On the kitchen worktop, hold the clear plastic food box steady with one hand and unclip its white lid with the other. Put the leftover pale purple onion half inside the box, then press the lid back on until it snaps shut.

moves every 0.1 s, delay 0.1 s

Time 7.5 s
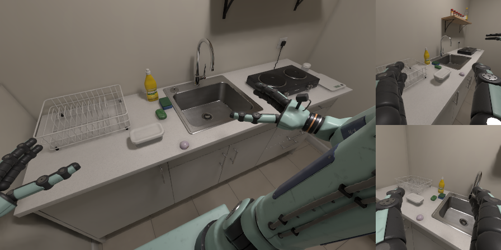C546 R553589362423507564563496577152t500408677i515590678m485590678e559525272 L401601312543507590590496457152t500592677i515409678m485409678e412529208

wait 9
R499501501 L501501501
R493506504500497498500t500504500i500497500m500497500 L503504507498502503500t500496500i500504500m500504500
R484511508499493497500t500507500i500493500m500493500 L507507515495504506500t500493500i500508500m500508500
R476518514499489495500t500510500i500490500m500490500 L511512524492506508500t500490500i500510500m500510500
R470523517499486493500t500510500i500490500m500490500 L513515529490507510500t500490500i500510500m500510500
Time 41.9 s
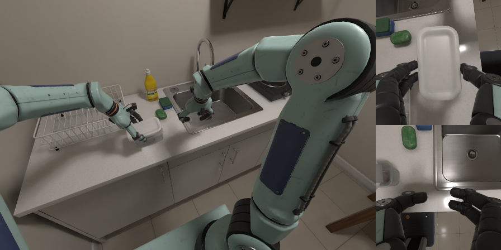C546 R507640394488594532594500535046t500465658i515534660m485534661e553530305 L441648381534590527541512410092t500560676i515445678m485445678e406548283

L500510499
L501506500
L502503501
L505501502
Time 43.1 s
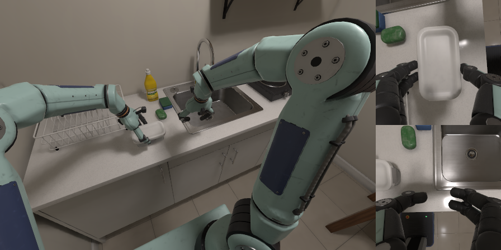C546 R507640394488594532594500535046t500465658i515534660m485534661e552530305 L444653384525594523540512409092t500560676i515445678m485445678e414549289

L497501505499500500500
L498502504496500499500
L499503503494500497500
L499504501494500497500
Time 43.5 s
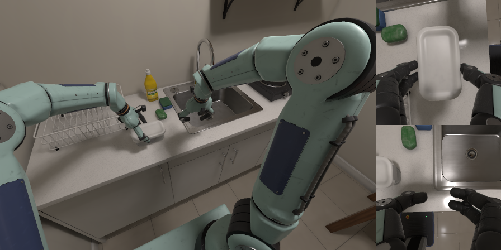C546 R507640394488594532594500535046t500465658i515534660m485534661e552530305 L443654386526594521540509409092t500560676i515445678m485445678e414551291

L499503501494500497500
L501502500
hold
hold
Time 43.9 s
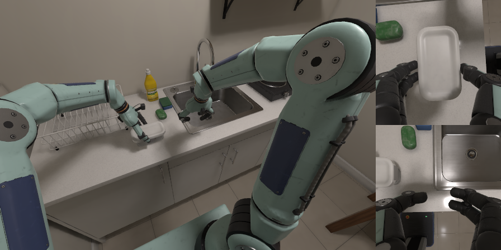C546 R507640394488594532594500535046t500465658i515534660m485534661e553530305 L443655386530595513541500409092t500560676i515445678m485445678e413555295

hold
L500502500
L500505500
L499507500
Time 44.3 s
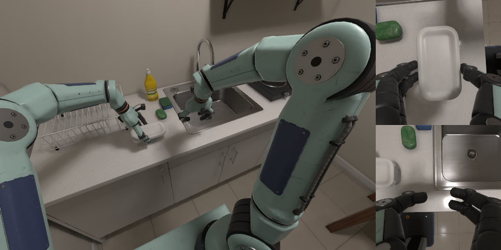C546 R507640394488594532594500535046t500465658i515534660m485534661e552530305 L443656386530595513541500409092t500560676i515445678m485445678e413556295

L499508500
L499508500
L500507499499500500500
hold
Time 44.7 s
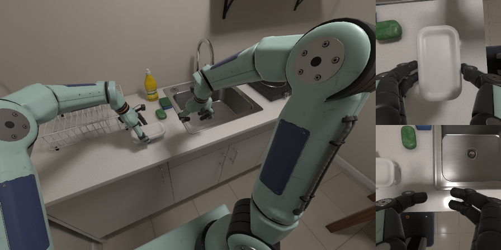C546 R507640395488594532594500535046t500465658i515534660m485534661e552530305 L443656386530594514541500409092t500560676i515446678m485446678e413556296

hold
L500505499t500487500i500511500m500511500
L500504500t500496500i500504500m500504500
L500502500t500501500i500499500m500499500
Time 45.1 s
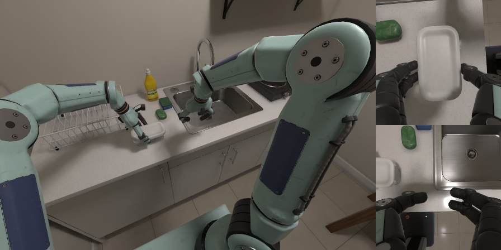C546 R507640394488594532594500535046t500465658i515534660m485534661e552530305 L443656386530594513541500409092t500560676i515445678m485445678e413556296

L500501499
L500500499i500499500m500499500
Lt500501500i500499500m500499500
Lt500503500i500497500m500497500
L500498500t500507500i500492500m500492500
L500489500t500508500i500489500m500489500
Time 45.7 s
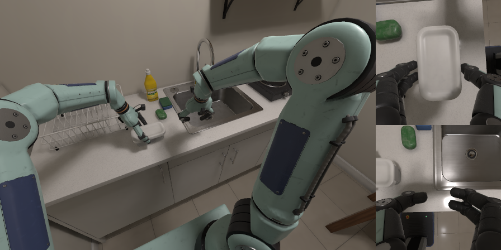C546 R507640394488594532594500535046t500465658i515534660m485534661e553530305 L443656386530595513541499409099t500564676i515442678m485442678e413556295

L499477499
L498469495t500502500i500495500m500495500
L497467489
L492472476
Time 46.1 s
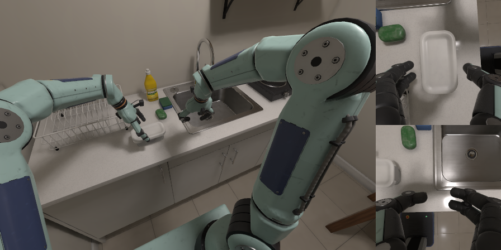C546 R507640394488594532594500535046t500465658i515534660m485534661e552530305 L443646384530595513541500409115t500570676i515432678m485432678e413551290

L486479463
L483483455
L483484453
L484485455
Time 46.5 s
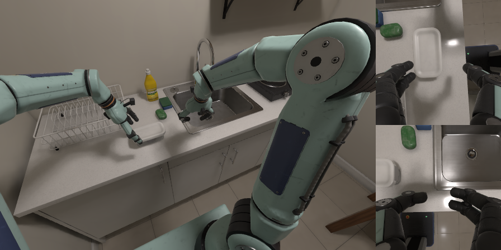C546 R507640394488594532594500535046t500465658i515534660m485534661e553530305 L438638371530595514541500409115t500570676i515432678m485432678e410543278

L485487458
L489490467
L493493478
L496497489
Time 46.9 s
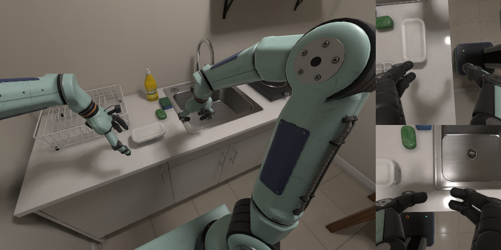C546 R507640395488594532594500535046t500465658i515534660m485534661e553530305 L432632352530594514541500409115t500570676i515432678m485432678e406535259

hold
hold
hold
hold
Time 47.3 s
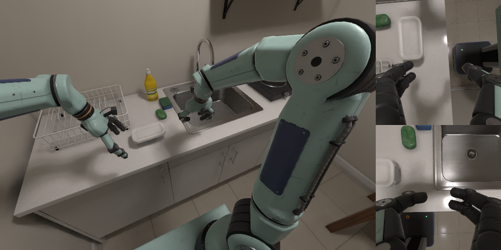C546 R507640394488594532594500535046t500465658i515534660m485534661e553530305 L431631351530595513541500409115t500570676i515432678m485432678e406535258

hold
hold
hold
hold
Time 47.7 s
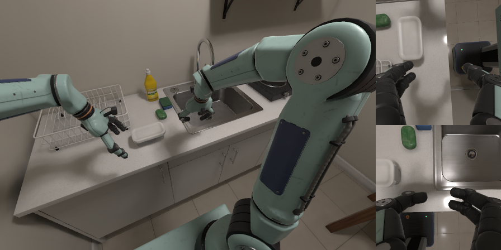C546 R507640394488594532594500535046t500465658i515534660m485534661e553530305 L431631351530595513541499409115t500570676i515432678m485432678e406535258

hold
hold
hold
hold
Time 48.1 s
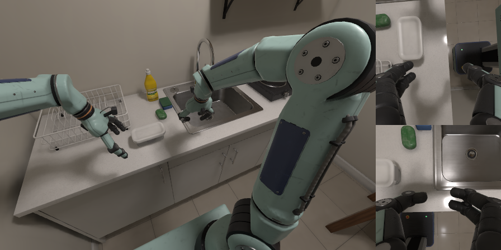C546 R507640394488594532594500535046t500465658i515534660m485534661e553530305 L431631351530595513541499409115t500570676i515432678m485432678e406535258

done
